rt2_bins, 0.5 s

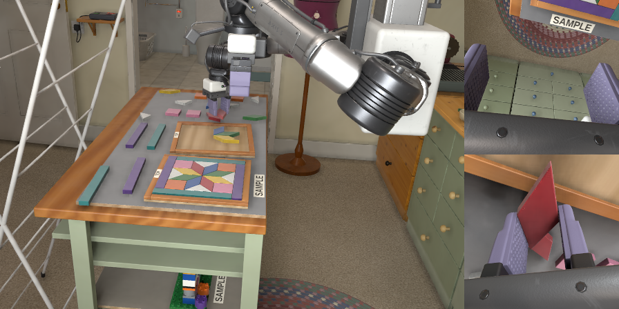R 476 -138 921, -1 0 -100, 85 53 0, 32. L 419 368 1156, 0 0 -100, 0 -100 0, 94. Base. Camera 431 1311 1419, 0 -91 -41, -100 -2 5

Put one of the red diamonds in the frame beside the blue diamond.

0 157 185 118 128 128 173 173 128 128 128 128 128 128 0 128 128 128
